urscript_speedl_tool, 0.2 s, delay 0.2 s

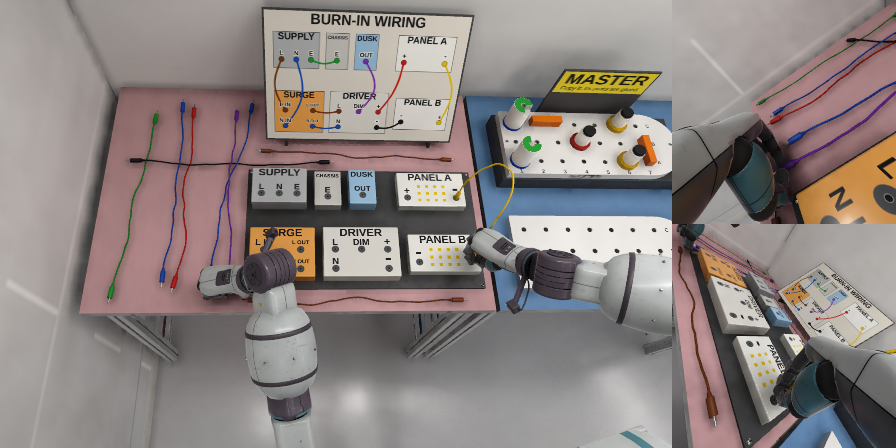R 427 1137 437, 5 99 15, -63 -9 77, 0, tips 22 57 151, 33 64 154, 8 63 153. L -180 1209 361, -1 100 -1, 100 1 1, 0, tips 24 -45 132, 27 -70 134, 9 -54 89. Base. Camera 1201, 7 91 41, 100 -7 0

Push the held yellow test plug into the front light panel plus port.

speedl(in_tool([0.000, 0.000, 0.000, 0.00, 0.00, 0.00]), a=5) # right
rq_move(255) # right
set_thumb([-0.005, -0.003, 0.004]) # right
set_index([0.000, 0.000, 0.000]) # right
set_middle([0.000, 0.000, 0.000]) # right
speedl(in_tool([0.000, 0.000, 0.000, 0.00, 0.00, 0.00]), a=5) # left
rq_move(254) # left
set_thumb([0.000, 0.000, 0.000]) # left
set_index([0.000, 0.000, 0.000]) # left
set_middle([0.000, -0.001, -0.013]) # left
set_base([0.000, 0.000, 0.00])
